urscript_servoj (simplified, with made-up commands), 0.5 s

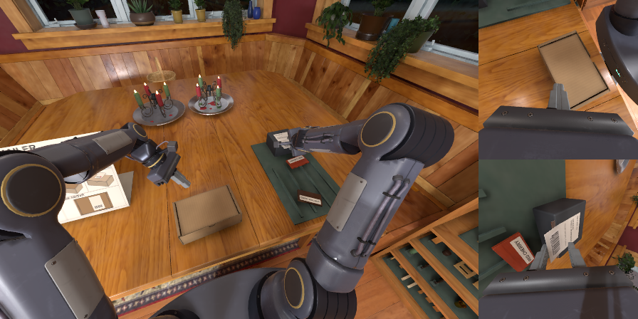R joints 17 24 -5 101 -93 10 -25, 579 -437 877, 68 -26 -68, 71 1 70, 39. L joints -30 35 -25 88 26 74 -116, 454 44 916, -22 -48 -85, -91 42 0, 0. Torso joints 406. Base. Head -17 46. Camera 50 -25 1420, 66 -20 -72, -29 -96 0
right: servoj([0.3017, 0.4139, -0.0860, 1.7694, -1.6299, 0.1721, -0.4418])
right: rq_move(165)
left: servoj([-0.5160, 0.6156, -0.4416, 1.5294, 0.4586, 1.2913, -2.0251])
left: rq_move(255)
set_torso([0.406])
set_base([0.000, 0.000, 0.0000])
set_head([-0.2982, 0.8040])

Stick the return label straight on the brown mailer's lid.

right: servoj([0.2442, 0.3976, -0.1500, 1.7689, -1.5397, 0.1554, -0.5159])
right: rq_move(227)
left: servoj([-0.5156, 0.6165, -0.4415, 1.5285, 0.4588, 1.2919, -2.0251])
set_base([0.000, 0.000, 0.0001])
set_head([-0.2955, 0.8039])
